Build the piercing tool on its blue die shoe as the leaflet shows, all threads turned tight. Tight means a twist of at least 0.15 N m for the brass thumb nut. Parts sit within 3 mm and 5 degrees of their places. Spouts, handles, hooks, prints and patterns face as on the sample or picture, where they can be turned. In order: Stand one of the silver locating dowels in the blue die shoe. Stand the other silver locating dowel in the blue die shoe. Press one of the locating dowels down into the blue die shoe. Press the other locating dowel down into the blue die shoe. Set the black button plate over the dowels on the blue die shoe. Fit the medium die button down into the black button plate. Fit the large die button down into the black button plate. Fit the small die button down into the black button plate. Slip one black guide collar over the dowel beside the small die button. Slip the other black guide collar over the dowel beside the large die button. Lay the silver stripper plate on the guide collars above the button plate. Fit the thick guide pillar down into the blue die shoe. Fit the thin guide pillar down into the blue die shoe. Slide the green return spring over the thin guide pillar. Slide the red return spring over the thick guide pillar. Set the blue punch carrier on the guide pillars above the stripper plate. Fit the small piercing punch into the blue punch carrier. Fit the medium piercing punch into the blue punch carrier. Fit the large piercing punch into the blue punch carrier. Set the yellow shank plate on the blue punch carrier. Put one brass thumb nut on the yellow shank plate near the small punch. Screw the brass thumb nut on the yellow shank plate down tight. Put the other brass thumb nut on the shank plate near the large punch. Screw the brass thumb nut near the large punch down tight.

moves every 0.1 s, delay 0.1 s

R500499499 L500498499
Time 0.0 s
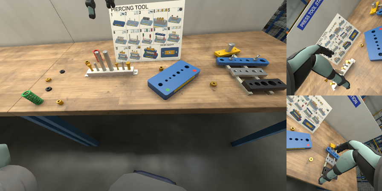C552 R576520311500600500523500597081t513490603i518589604m503590605e613505234 L473515330500600500477500403081t513510603i518411604m503410605e406509290

hold
Li501500500
Lm501500500
L499499498i502500500m502500500
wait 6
Ri501500500
Rm501500500
Ri502500500m502500500
hold
hold
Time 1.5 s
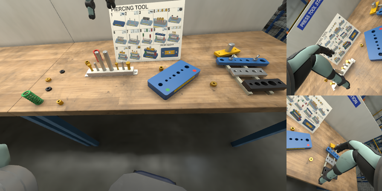C552 R576520311500600500523500597081t513490603i520589604m505590605e613505234 L473515330500600500477500403081t513510603i520411604m505410605e405509290

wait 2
R499498499i500499500 Li500501500
R499497499t500506501i500492501m500494500 L500498499t500494501i500509501m500506500
Rt500510501m500489500 L500497499t500489501i500514501m500512500
R500498498t500508501i500493501 Lt500488501i500514501m500512500
Rt500505500i500496500m500495500 Lt500488500i500512500m500512500
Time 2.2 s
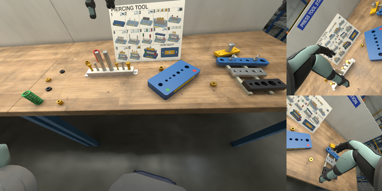C552 R575519311500600500523500597076t513495604i520582605m505585605e613505234 L473515330500600500477500403075t513505604i520419605m505416605e406509290

Rt500505501i500497500 Lt500489500i500511500m500512500
Rt500517501i500491501m500493500 Lt500488500i500511500m500512500
Rt500501500i501500500m500499500 Lt500487500i500512500m500512500
Rt500497499i500501500 Lt500489500i500505500m500512500
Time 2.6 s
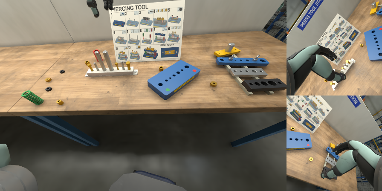C552 R576519310500600500523500597062t513503605i520577606m505578605e613505234 L473515330500600500477500403047t513492605i520434606m505431605e406509290

R499497498 L499498498t500491500i500505500m500505500
L499497498t500497500m500505500
L499497498t500501500i500502500m500501500
Lt501491498i500506499m500507499
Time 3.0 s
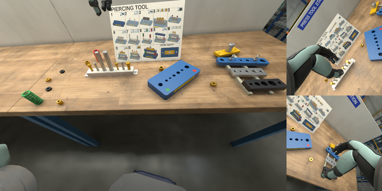C552 R575519310500600500523500597065t513501604i520578606m505578605e613505234 L473514330500600500477500403027t513481605i520441606m505441605e405509290

Lt500498500i500501500m500501500
Lt500492498i500504499m500504499
R500495498 L500496498t499502500i500498500m500498500
R499488496501500500500e498492499 L499489496501500500500e499488494
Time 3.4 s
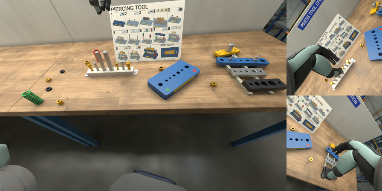C552 R575519310500600500523500597065t513500604i520578606m505578605e613505234 L473514330500600500477500403018t513476604i520445605m505445605e406508290

R499480496e497483497 L499480495t500504501e498476489
R499474495e496476496 L499473494e500471489
R499472496e494475497 L499471496e502472491
R500476499e495477499 L500476499e502476493
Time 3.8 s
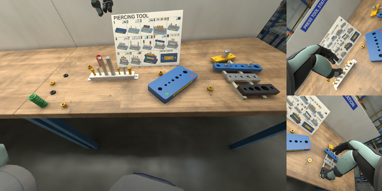C550 R576518313500600501524499597065t513500604i520578606m505578605e613505236 L474514332500600501476501403024t513479604i520443605m505443605e406507289

R500481501e496479498 L500482501e501478495
R500481501e496478497 L500481502e501478494
R500481500e496479498 L500481500e501479495
R500480500e496479498 L500480499e501479495
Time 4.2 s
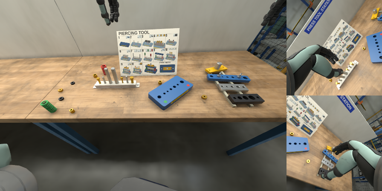C547 R578521320500600500524500597065t513500604i520578606m505578605e612506240 L476517340500600500476500403024t513479604i520443605m505443605e409506293

R500480499e496479498 L500480499e502479496
R500482500e496480499 L500482500e502480497
R500486501e497481499 L500486502e501481497
R500494502e498487500 L500493502e500487498
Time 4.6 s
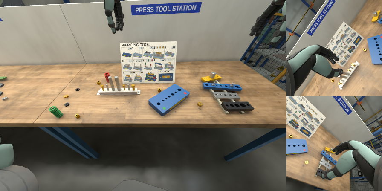C544 R580523325500600501524499597065t513500604i520578606m505578605e612508245 L478519346500600500476500403024t513479604i520443605m505443605e410509297

R500499501500500500500 L500499501
R500500500 L500500500499500500500
hold
R500496499500500500500
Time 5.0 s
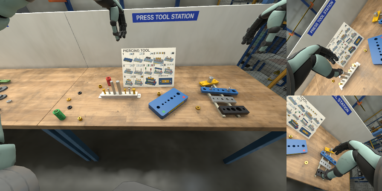C543 R581527329500600500524500597065t513500604i520578606m505578605e612510247 L478523349500600500476500403024t513479604i520443605m505443605e411510299

hold
R499497497
R496499498500500502500
R492502500500500506500
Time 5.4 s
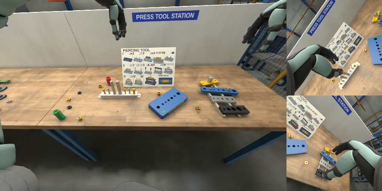C543 R581527328500600500524500597065t513500604i520578606m505578605e612509246 L478523348500600499476499403024t513479604i520443605m505443605e411510298

R487504502500500511500e502504502
R482506502500500515500e502504502
R477506502500500520500e503506502
R472505501499502525500e504509503
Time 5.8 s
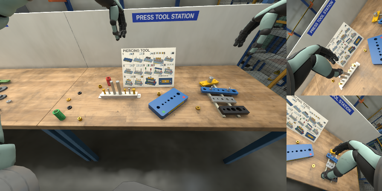C543 R575529330484599500524504597065t513500604i520578606m505578605e613511247 L478523349500600499476499403024t513479604i520443605m505443605e411510298

R467502501497503531500e504510504
R464498501496505536500e505512504
R463492501493507541500e506513502
R465486502490509546500e506514503
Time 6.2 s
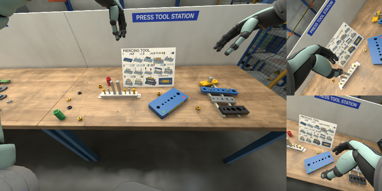C543 R557530331436577498523522595065t513500604i520578606m505578605e615516248 L478523349500600499476499403024t513479604i520443605m505443605e411510298

R470478504486512551500e506515504
R477472507481515555500e507516502
R489467511477517558500e507517502
R503466517473518561500e507517501
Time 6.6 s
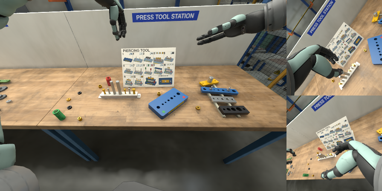C543 R544520333402520502513553584065t513500604i520578606m505578605e617521249 L478523349500600499476499403024t513479604i520443605m505443605e411510298

R518471523468519564500e507518501
R533480529464520565500
R546493532461521566500
R555510533459522566500
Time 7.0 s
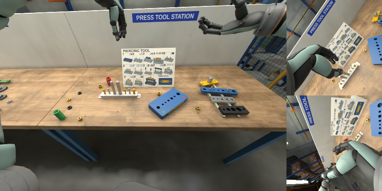C543 R552506345430442541465578552065t513500604i520578606m505578605e621528249 L478523349500600499476499403024t513479604i520443605m505443605e411510298

R560529530458522566500
R559547523458523565500
R555562514458524563500e506517496
R550571502459525560500e506517495
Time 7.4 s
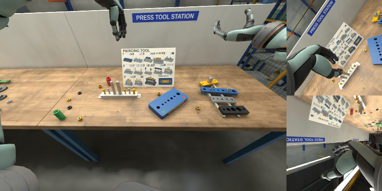C543 R581519360513456589414539532065t513500604i520578606m505578605e624535247 L478523349500600499476499403024t513479604i520443605m505443605e411510298

R547570489462527556500e506515493
R546562477465529553500e507512488
R542552468469529549500e507508485
R536540463473529543500e507505482
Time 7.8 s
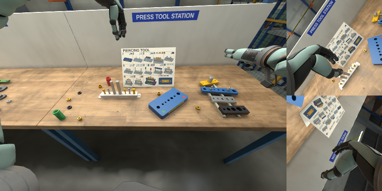C543 R606555354551550569427484566065t513500604i520578606m505578605e628543240 L478523348500600499476499403024t513479604i520443605m505443605e410510298

R529532461476527538500e506505483
R521525461479525534500e505503484
R514518464481522529500e504502485
R508513467483518524500e503501488
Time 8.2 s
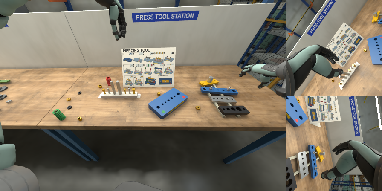C543 R617570338533589531466481592065t513500604i520578606m505578605e630544233 L478523349500600500476499403024t513479604i520443605m505443605e410510298

R504508472486515519500e502499490
R502504477489512515500e501499493
R501502482492509511500e501500496
R499501489495505507500e501502499
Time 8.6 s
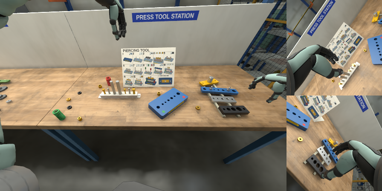C543 R619575325507600505493495600065t513500604i520578606m505578605e631543228 L478523349500600499476499403024t513479604i520443605m505443605e411510298

R499499494497502504500e500502501
hold
hold
hold
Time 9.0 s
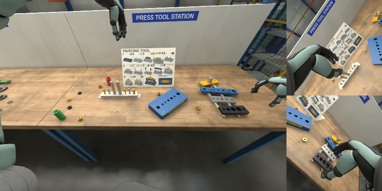C543 R618576322500600500498500600065t513500604i520578606m505578605e631543227 L478523349500600499476499403024t513479604i520443605m505443605e411510299

hold
L493494503501499500500
L487492509
L478502517500498500500
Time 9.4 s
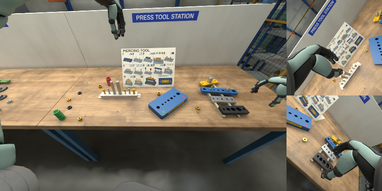C543 R618576322500600500498500600065t513500604i520578606m505578605e631543227 L476521351500600500477500403024t513479604i520443605m505443605e410510298

L470514524500497499500
L466522526500496499500
L466528526500496500500
L468531525501497500500
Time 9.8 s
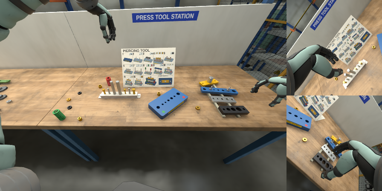C543 R619576322500600500498500600065t513500604i520578606m505578605e631543227 L462531362500600499482500402024t513479604i520443605m505443605e403518298

L470533524501497500500
L472535522501496500500
L473537521
L475539520500497500500
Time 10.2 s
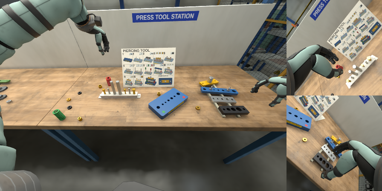C543 R619576322500600500498500600065t513500604i520578606m505578605e631543227 L450547373501600500486500401024t513479604i520443605m505443605e397526298

L477541518500497500500
L479543516501498500500
L481543515501498500500
L483545513500498500500
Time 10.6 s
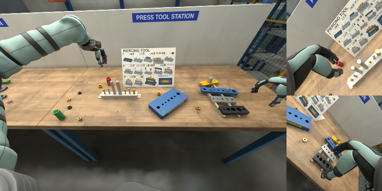C543 R619576322500600500498500600065t513500604i520578606m505578605e631543226 L440567381501600500490500400024t513479604i520443605m505443605e394534298

L485547511500498501500
L488547509
L491547507501499500500
L493545504
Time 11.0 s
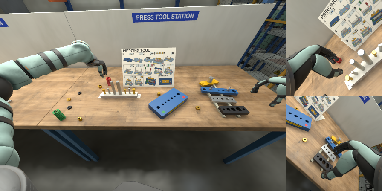C543 R619576322500600500498500600065t513500604i520578606m505578605e631543226 L435586386500600500492500400024t513479604i520443605m505443605e393541299

L496540502e503514505
L498530501
L499520499
L500509499
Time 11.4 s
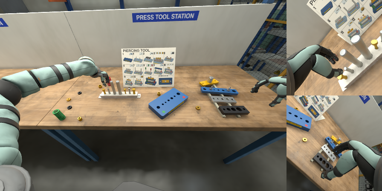C543 R619576322500600500498500600065t513500604i520578606m505578605e631543226 L434604387500600501493501400024t513479604i520443605m505443605e393548300

L500501499
hold
hold
L501505498500499500500
L501513497499499500500
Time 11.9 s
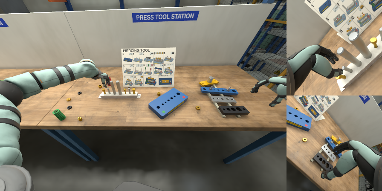C543 R619576322500600500498500600065t513500604i520578606m505578605e631543227 L434605387500600501493501400024t513479604i520443605m505443605e394549301

L501515497
L500515498
L499514499
L500510499t500497500i500502500m500502500
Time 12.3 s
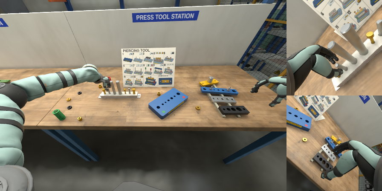C543 R619576322500600500498500600065t513500604i520578606m505578605e631543226 L434612387500600500493500400024t513479604i520443605m505443605e394551301

L500506499t500494500i500508500m500508500
L500502499i500504500m500505500
Lt500495500i500505500m500505500
Lt500496500i500504500m500504500
